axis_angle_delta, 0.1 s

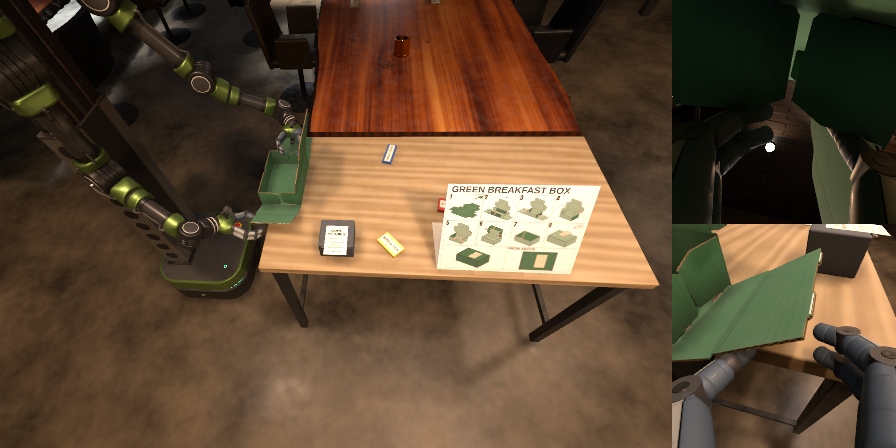R 523 -245 840, 89 19 -41, 27 -95 14, 51, tips 0 -34 146, 12 34 147, -12 34 146. L 585 103 885, -6 -99 -11, 99 -5 -11, 49, tips 0 49 151, 12 -18 143, -12 -16 143. Base. Camera 938 -889 1817, -11 56 -82, 99 8 -7

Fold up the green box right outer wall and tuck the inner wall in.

right position: 0.6 1.8 1.8; rotation: -0.97 0.04 0.25 11.9; gripper: 5.3; thumb: 0.0 -0.2 0.0; index: 0.0 0.1 -0.1; middle: 0.0 0.0 0.0
left position: -0.7 -0.2 -1.4; rotation: -0.12 0.99 -0.07 3.6; gripper: 4.8; thumb: 0.0 0.0 0.0; index: 0.0 0.2 -0.1; middle: 0.0 0.0 0.0
base: 0.0 0.0 0.0
